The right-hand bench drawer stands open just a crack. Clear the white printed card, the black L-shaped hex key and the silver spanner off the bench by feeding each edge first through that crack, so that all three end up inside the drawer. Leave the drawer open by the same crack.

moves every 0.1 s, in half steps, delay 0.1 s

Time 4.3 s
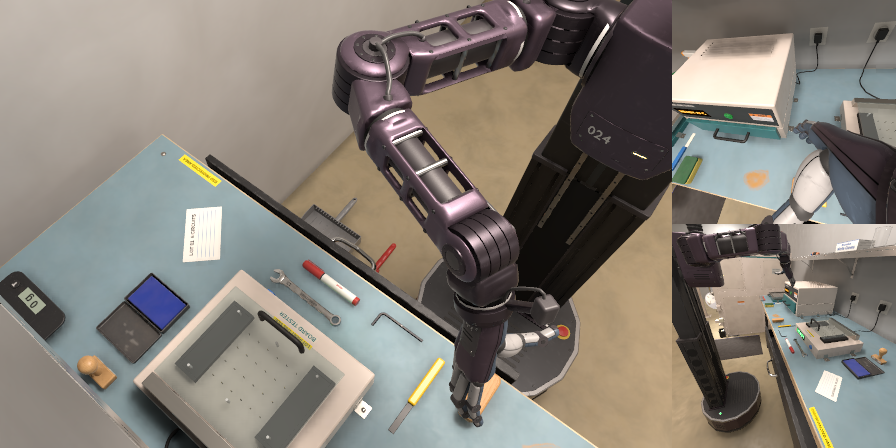C561 R555663284580555477443561445081t512469589i518610590m503611591r489611588l474604571e508626371

R509488495508552393500e484600544
R484482496512556390500e489600549
R458486500516560385500e495602560
R430490504520564382500e499594569
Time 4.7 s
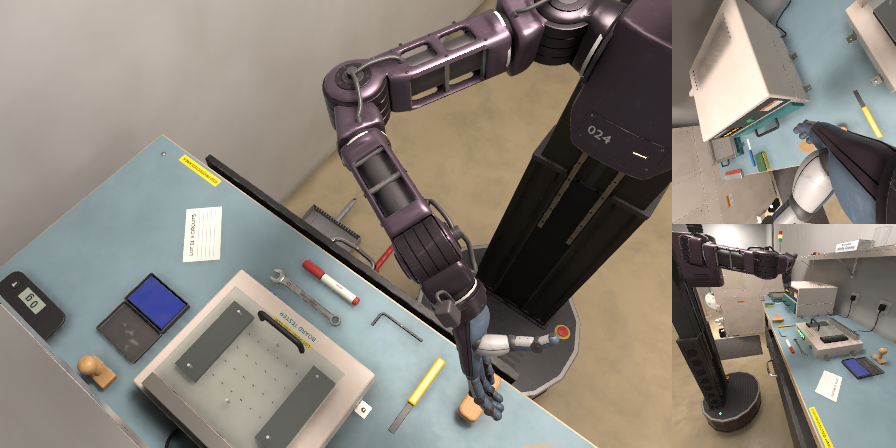C561 R554659283586500450479591464081t512469589i518610590m503611591r489611588l474604571e506641378

R401500512521568379500e506590577
R376514524523570379500e511584588
R355532540522570377500e517574595
R340550559522572375500e523566600
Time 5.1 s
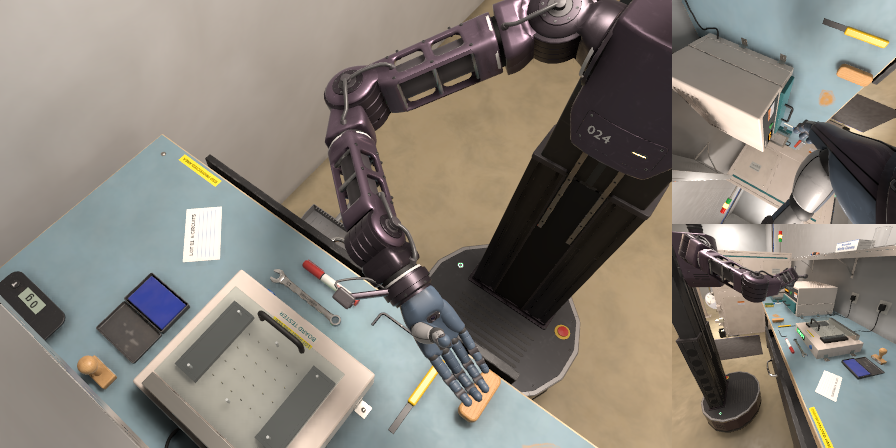C561 R527659286523456413551582472081t512469589i518610590m503611591r489611588l474604571e508662397

R332564580520572377500e526552605
R334576601518572382500e529538606
R337584620513574386500
R349588638508576391500
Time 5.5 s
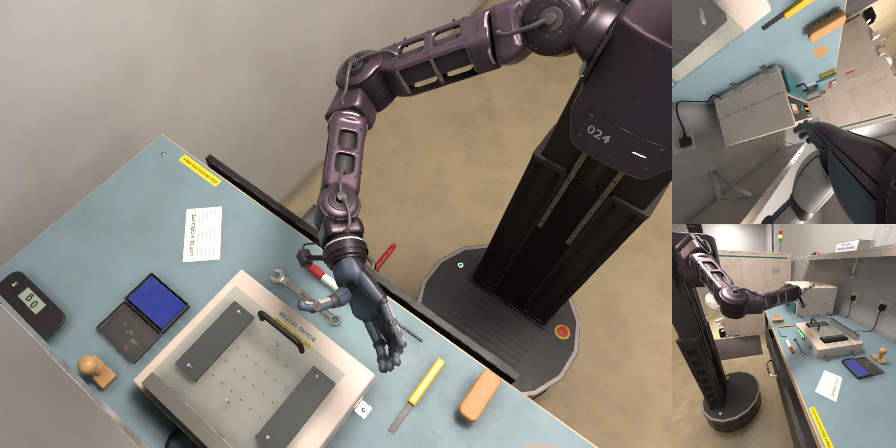C561 R495672301456475414578536450081t512469589i518610590m503611591r489611588l474604571e511669413

R361588653505576396500
R380582660501574404500
R395574662497574411500
R412564661493572421500
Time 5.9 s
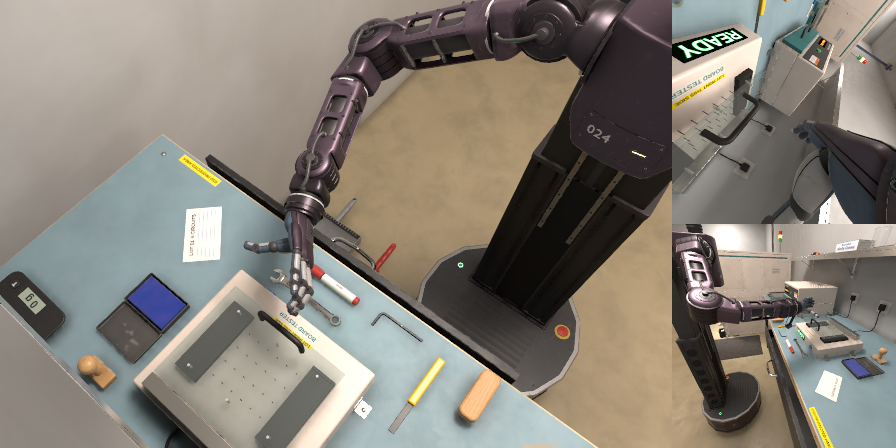C561 R464693338417530453545485412081t512469589i518610590m503611591r489611588l474604571e518667436

R426552655492570429500
R442540644490568436500e514456554
R455528630489566443500
R465520616487562450500
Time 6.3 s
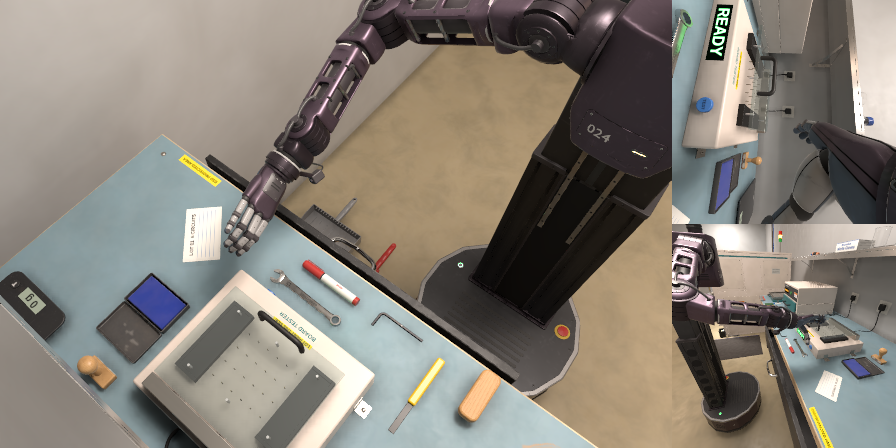C561 R451703368426566487489470405081t512469589i518610590m503611591r489611588l474604571e522659448

R474514603487558456500
R480510589489554464500
R486504573490550467500e496460514
R492502559490544472500e492460509
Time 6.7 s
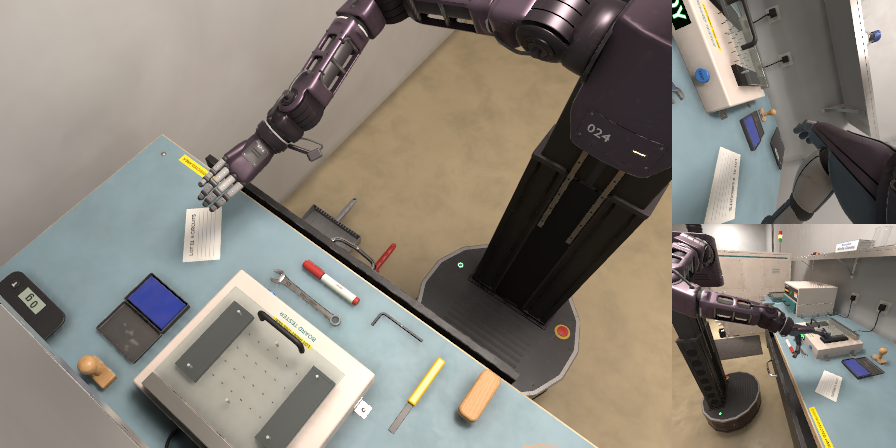C561 R447706386443582504451470418081t512469589i518610590m503611591r489611588l474604571e522653452

R495500547491538476500e493464506
R499500538492534481500e494474502
R500500529494530485500e494476500
R502500520494524487500e493480498
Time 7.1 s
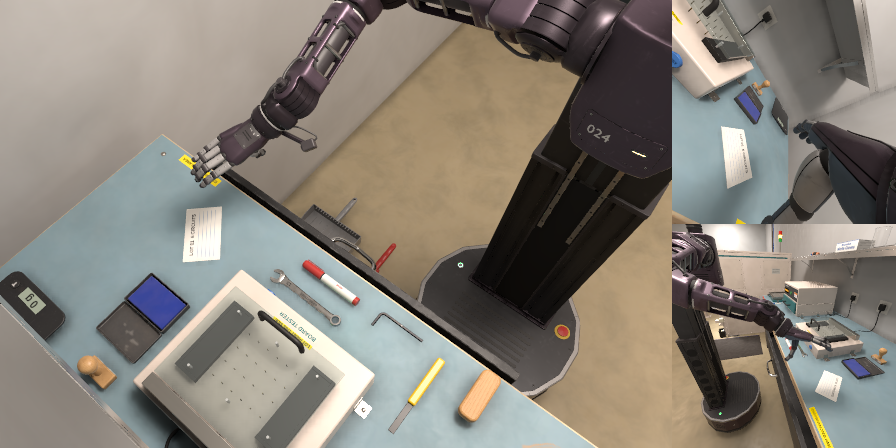C561 R446707396461591511426475438081t512469589i518610590m503611591r489611588l474604571e521645453

R502500514495518491500e496484499
R503498510498512492500
R502498506499506496500
hold
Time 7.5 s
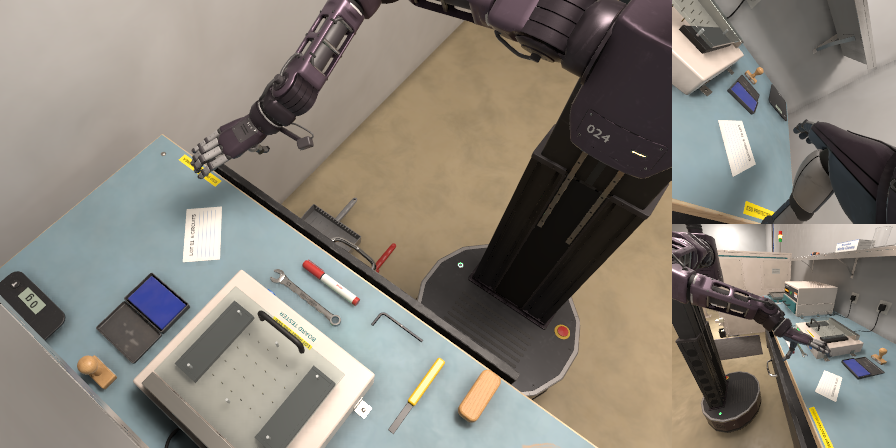C561 R447707399467594512419478445081t512469589i518610590m503611591r489611588l474604571e520643453

R502500499
hold
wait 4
R503498497
hold
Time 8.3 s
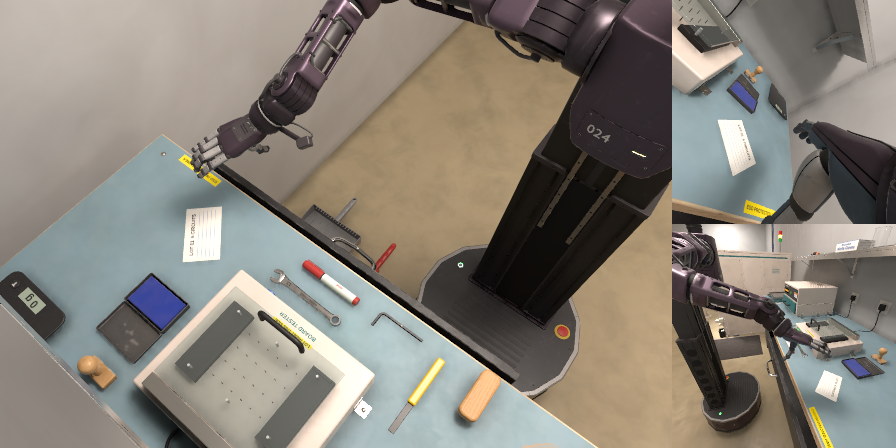C561 R447707399467594512419478446081t512469589i518610590m503611591r489611588l474604571e520643453

R504498499
hold
hold
hold
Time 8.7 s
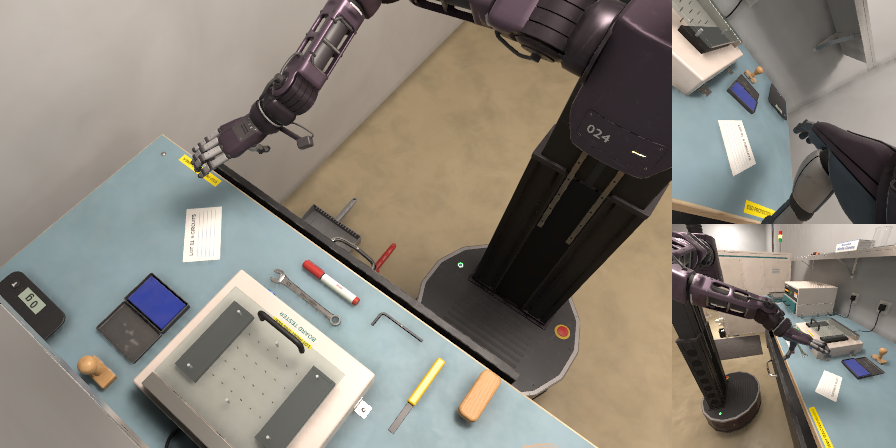C561 R447707399467594512419478446081t512469589i518610590m503611591r489611588l474604571e521643453

R500514494e482484482
R497530490e476480474
R493536492e486504481
R494536493
R495544489
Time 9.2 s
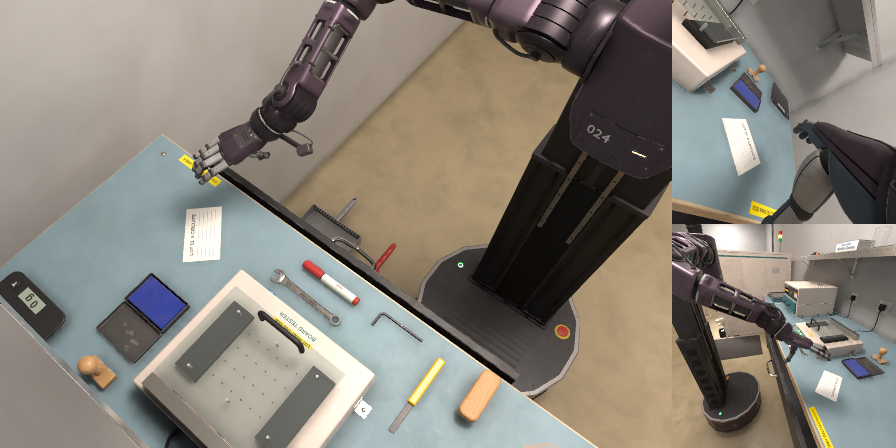C561 R446712398467594512419478446081t512469589i518610590m503611591r489611588l474604571e518644450

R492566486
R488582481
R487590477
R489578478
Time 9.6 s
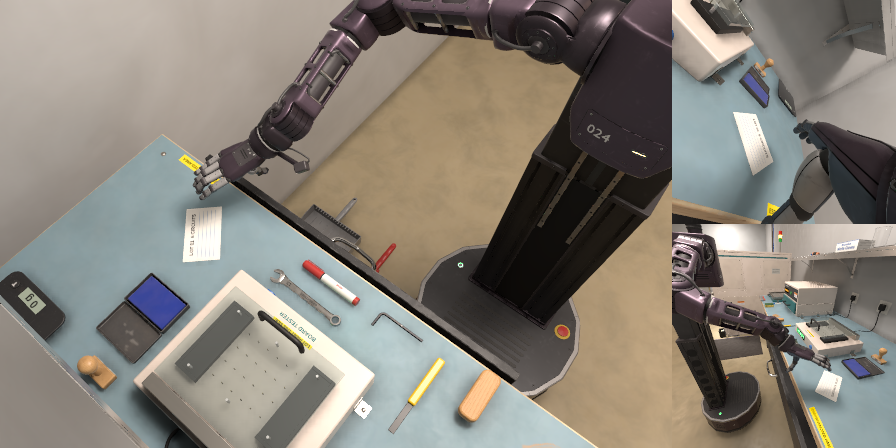C561 R444726395467594512419478446081t512469589i518610590m503611591r489611588l474604571e521663444

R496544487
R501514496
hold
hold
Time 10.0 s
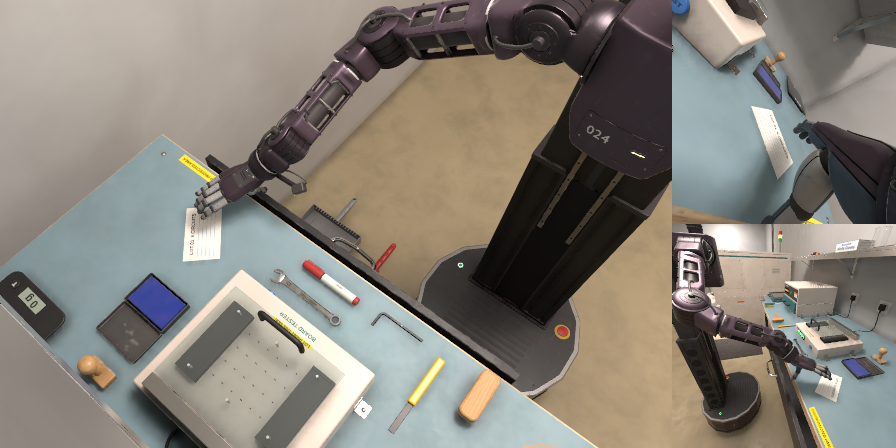C561 R442734393467594512419478446081t512469589i518610590m503611591r489611588l474604571e521669440

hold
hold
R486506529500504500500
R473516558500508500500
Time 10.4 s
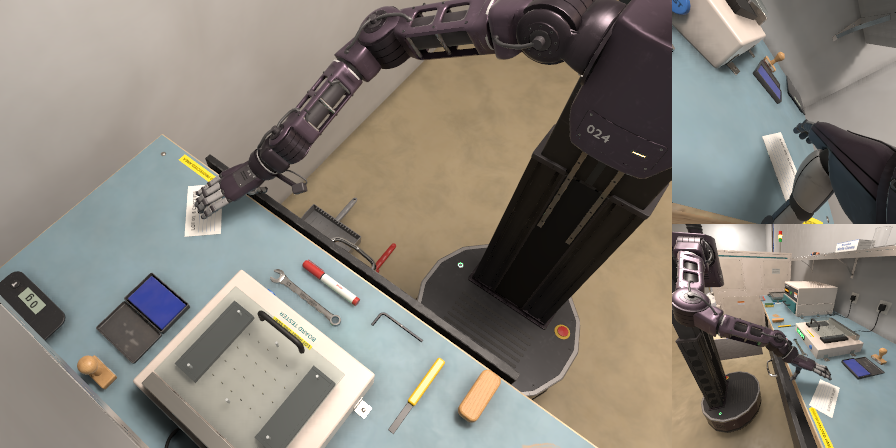C561 R442734393467594512419478446081t512469589i518610590m503611591r489611588l474604571e521669440

R474528560500508500500
R483540542500506500500
R493546519
R499546504
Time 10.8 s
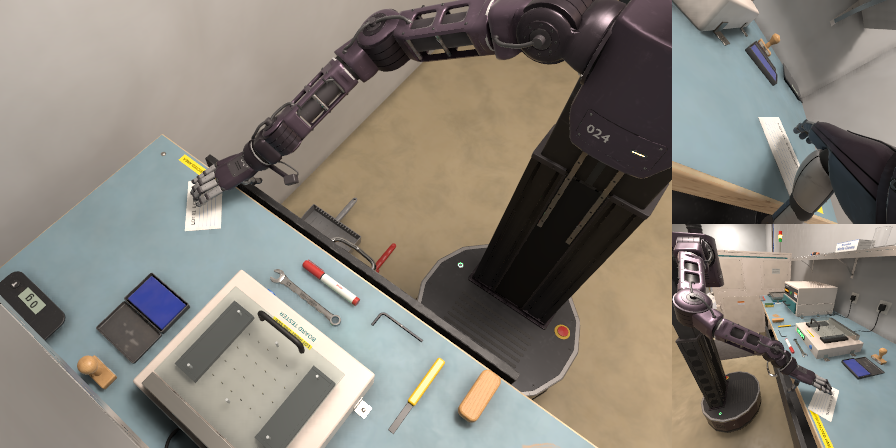C561 R437740403468594513416478450081t512469589i518610590m503611591r489611588l474604571e521670438

R502536499
R504524499
R504512499
hold
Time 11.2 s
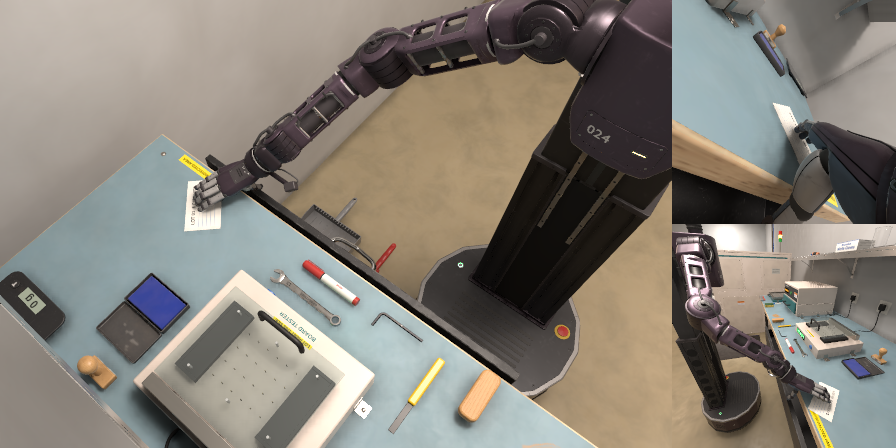C561 R437747404467594513416478450081t512469589i517612588m503612590r489611588l474604571e522675433

hold
Ri502496503m501498501
hold
R506504500i502495504
R511500503m501498501
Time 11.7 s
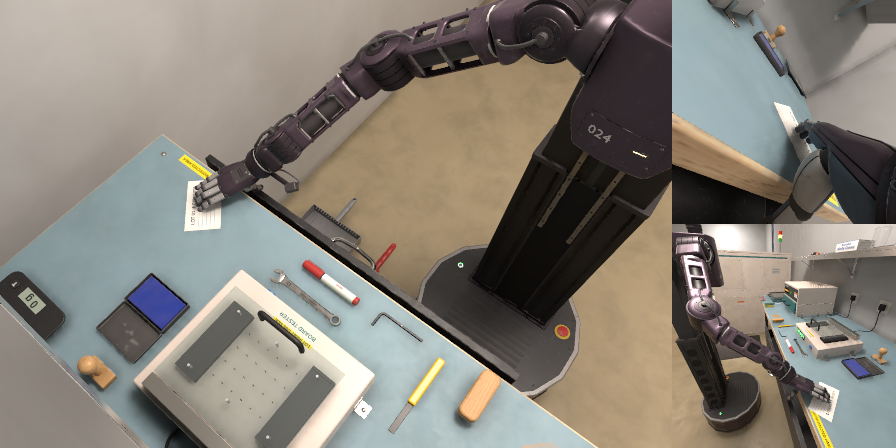C561 R437747404467593512416477450081t512469589i517612588m503612590r489611588l474604571e522676433

R526498509i502495504
R546498516i502494504m501498501
R561500522i502494504m500498501
R568500526i502494504
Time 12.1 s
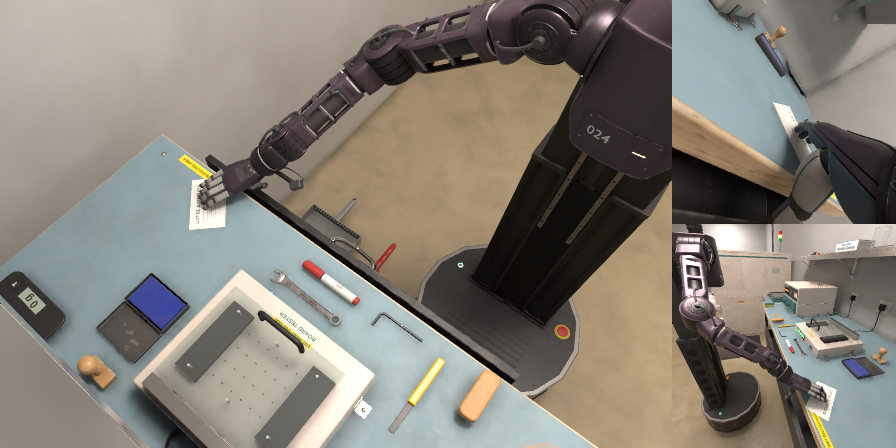C561 R441747405467594513416477450081t512469589i518612588m504611591r489611588l474604571e526676438

R561500522i501494504m499500500
R544498516
R528488509i501495504m500501500
R513476502
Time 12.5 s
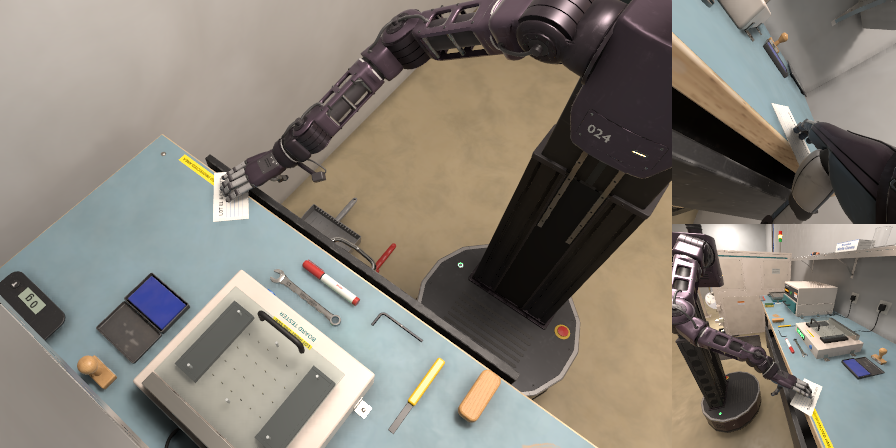C561 R452746410467594513416477450081t512469589i518610590m503610591r489611588l474604571e534676448

R504472499i500497503e490472515
Ri499502499e490480507
Ri499504497
R504500499i499504497
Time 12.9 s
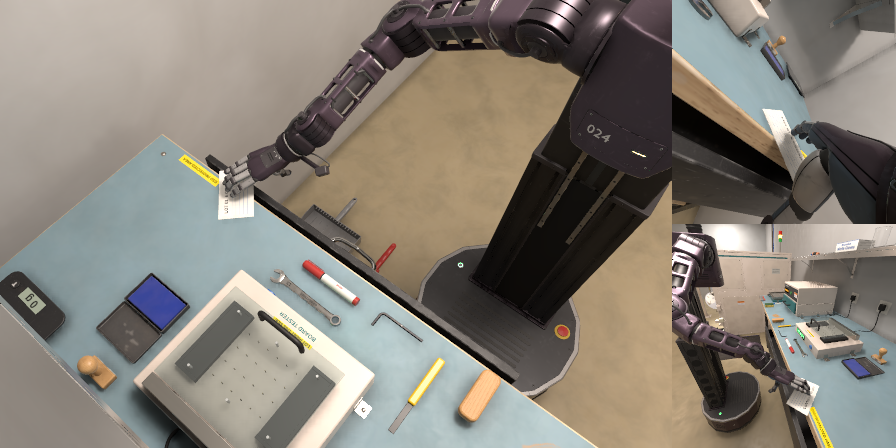C561 R453742410468594513416478450081t512469589i519606593m504611591r489611588l474604571e533672451

hold
R502496499499500502500t500502503i500494505m500494505r500493505l502495506
R504486499490500509500t500510509i500487509m500488509r500487509l502489511
R506478500480500518500t500511509i500487509m500488509r500487509l502489510
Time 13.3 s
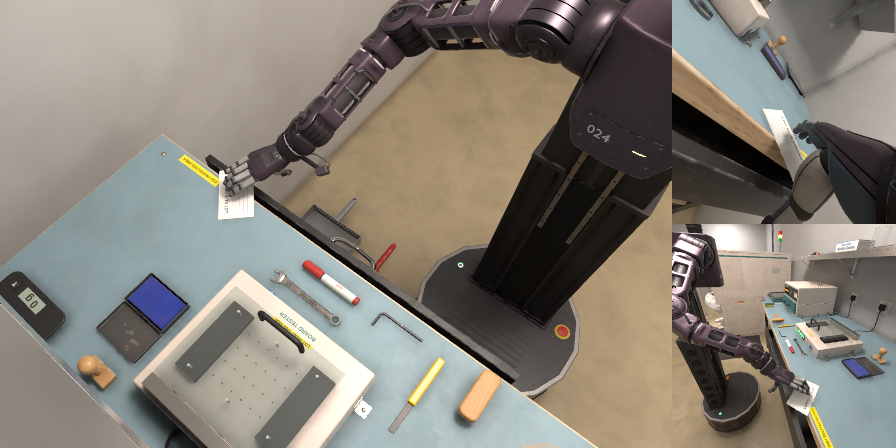C561 R453742411467594513416478450081t512470589i518609591m504610592r489610589l474604572e534672451

R509480504474500524500t500510507i500488508m500487508r500488508l501489509
R510488505472498527500i500489506m500487506r500489506l501490507
R510494505472498527500t500503502i500489506m500488505r500489504l500490506
R509498504472500527500t500504502i500488503m500489502r500489502l500491505
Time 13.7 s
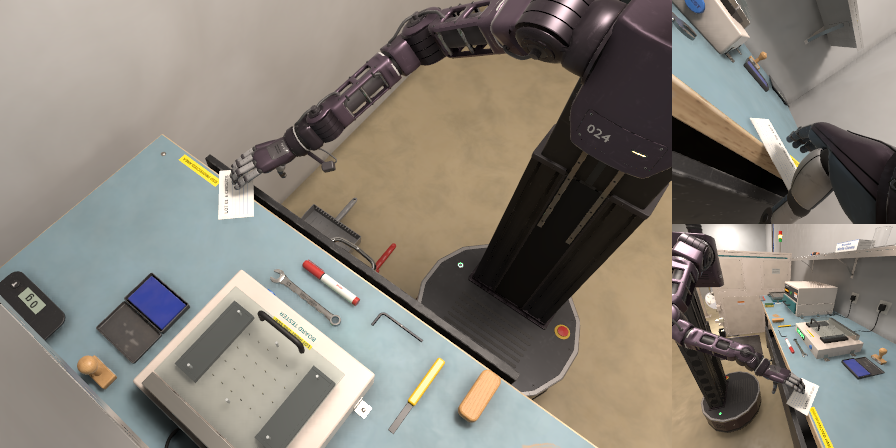C561 R454739411454589498421459455081t512481599i518593602m504593603r489594600l476590584e545681452

R509500504472500525500t500506504i500491502m500489501r500489501l500494503
R511502503474498524500t500508504i500487501m500488500r500487500
R511502503474498524500t500514503i500488500m500488500r500487500l500497502
R507502502476500524500t500516503i500490500m500488500r500488500l500486502
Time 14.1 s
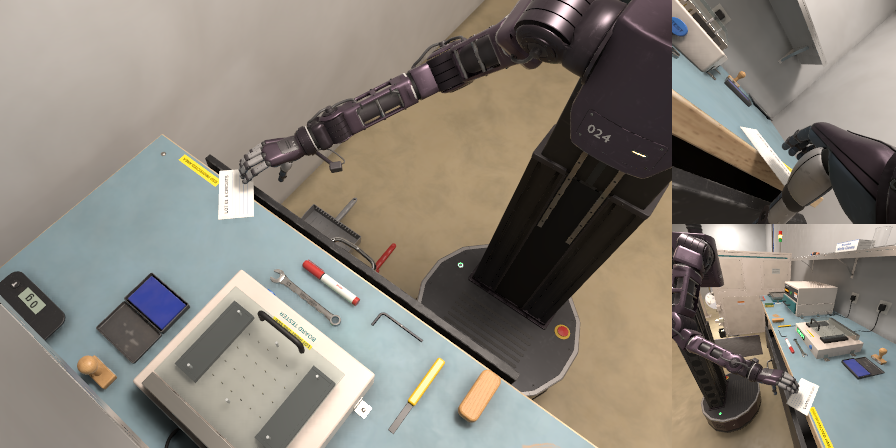C561 R456738411438576480432436465076t512489603i518577606m504577605r489577602l477581589e559696441

R495508497479500521500t500512501i500491500m500488500r500487500l500482502
R485512490486500515500t500511500i500489500m500488500r500488500l501488501
R475512484492500507500t500509500i500489500m500495500r500495500l500496500
R468510482t500509500i500494500m500495500r500496500l500496500
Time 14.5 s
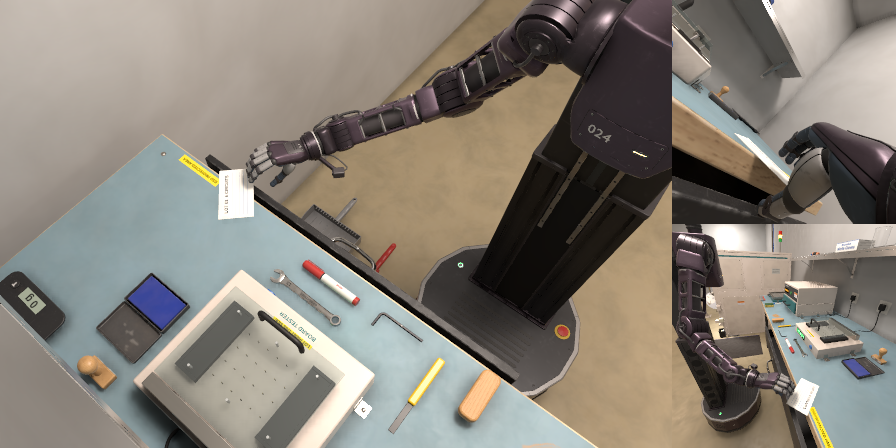C561 R455739411430565471440424474049t512504605i518566606m504564605r489563602l477565592e557699433

R466506483t500510500i500497500
R471502486t500510500
R483498490t500502499i500497499m500498499
Rt501506499i500496499m500497500
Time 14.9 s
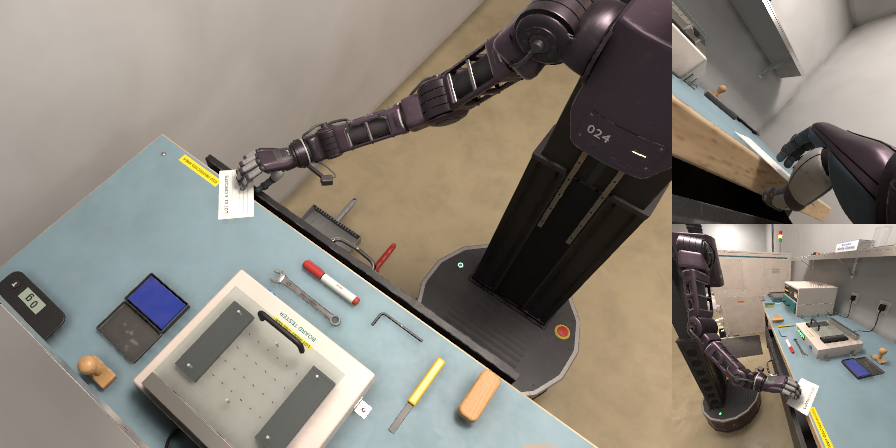C561 R448741408430564470441423475031t512515605i518559606m504559605r490560602l477561592e549698428

Rt500503500i500500499m499500500
Ri500502500m500501500
R502500499t500501500m500501500
hold
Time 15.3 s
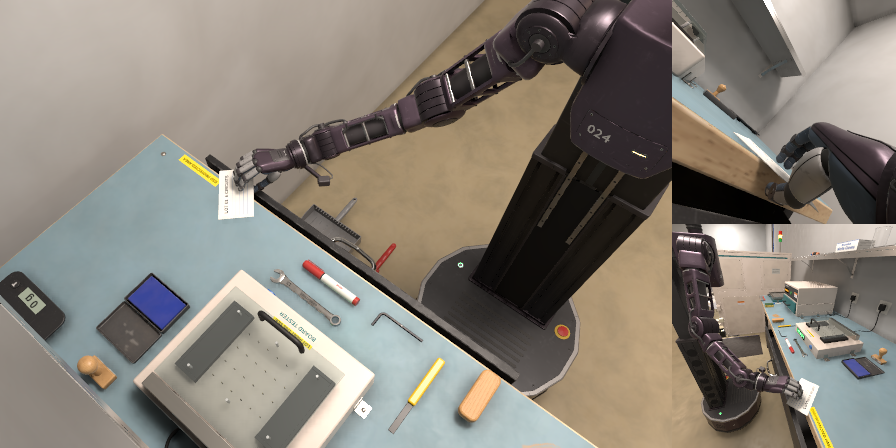C561 R447741408430564470441424475026t513520605i518558605m503559605r490559602l477561592e548698428

hold
Rt500505500i500496500m500495500r500495500l500495500
hold
Ri500496500m500495500r500495500l500495500
